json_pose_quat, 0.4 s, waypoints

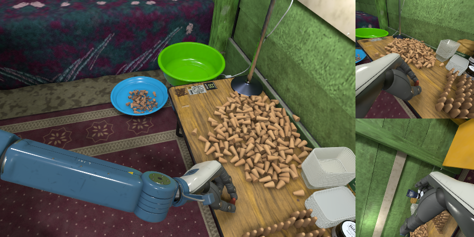R 753 -189 637, 59 80 12, 78 -52 -36, 136, tips 21 -15 175, 30 148 177, 6 149 178, -18 150 173, -40 147 146. L 803 162 331, 57 -37 -73, -53 -85 1, 4, tips 21 -46 177, 23 -81 179, 9 -63 92, -14 -60 82, -31 -58 74. Camera 556 -61 985, 21 64 -74, 96 -27 4
{"right": {"position": [0.753, -0.189, 0.637], "rotation": [0.456, -0.637, -0.185, -0.594], "gripper": 0.136, "thumb": [0.021, -0.015, 0.175], "index": [0.030, 0.148, 0.177], "middle": [0.006, 0.149, 0.178], "ring": [-0.018, 0.150, 0.173], "little": [-0.040, 0.147, 0.146]}, "left": {"position": [0.803, 0.162, 0.331], "rotation": [0.108, 0.894, -0.256, 0.352], "gripper": 0.004, "thumb": [0.021, -0.046, 0.177], "index": [0.023, -0.081, 0.179], "middle": [0.009, -0.063, 0.092], "ring": [-0.014, -0.060, 0.082], "little": [-0.031, -0.058, 0.074]}}

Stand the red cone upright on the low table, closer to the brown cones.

{"left": {"position": [0.793, 0.169, 0.340], "gripper": 0.022, "thumb": [0.021, -0.033, 0.177], "index": [0.021, -0.097, 0.178], "middle": [0.009, -0.060, 0.101], "ring": [-0.014, -0.058, 0.088], "little": [-0.031, -0.057, 0.080]}}
